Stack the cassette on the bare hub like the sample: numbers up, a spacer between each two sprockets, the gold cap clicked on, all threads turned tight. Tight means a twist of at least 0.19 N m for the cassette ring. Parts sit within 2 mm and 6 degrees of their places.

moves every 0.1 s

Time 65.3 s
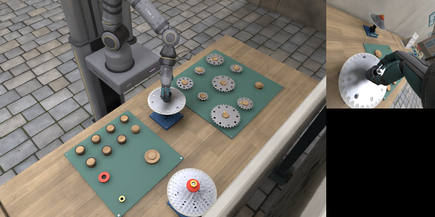C550 R507687426500600500476500403033t513516605i518562605m503561605e454604494

R499508500
R500509499
R500510499t500503499
R500509499t500504499i499498500
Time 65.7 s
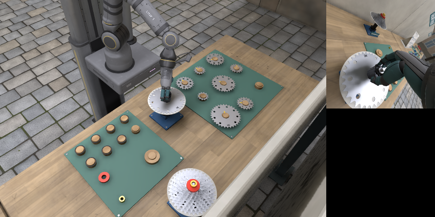C550 R507689426500600500476500403034t513516605i518563605m503562605e456604493

R500507500i499497500
R500507500
R500507500
R500507500t500502500i500497500
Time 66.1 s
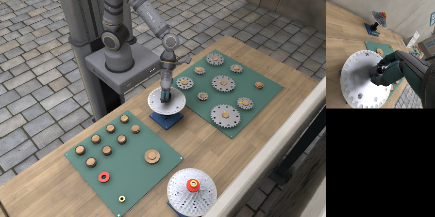C550 R507692426500600500476500403033t513516604i517562605m503562605e457604493

R500506499i500497500
R500504499
hold
R499501499
Ri500499500
